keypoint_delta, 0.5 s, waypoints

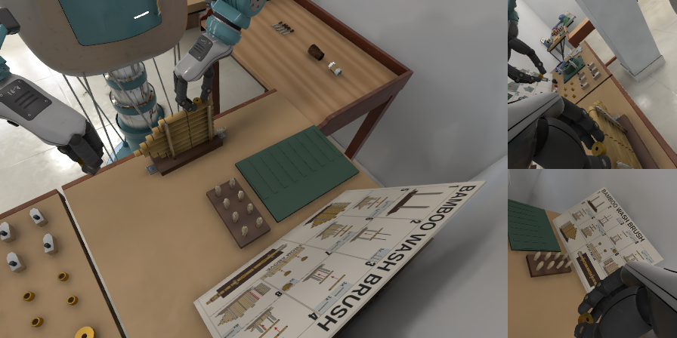R -221 366 242, 0 100 0, 92 0 -40, 10, tips 15 32 124, 24 56 126, 5 58 126. L -81 429 447, 1 100 0, 71 -1 70, 17, tips 15 -31 124, 24 -63 126, 7 -64 126. Base. Camera 586, 7 84 54, 100 -9 0

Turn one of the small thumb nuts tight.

R500500501509499495491499502t501510497i499495498m500495498 L498500501476500516522500485t500500500i500500500m500500500 B501500500
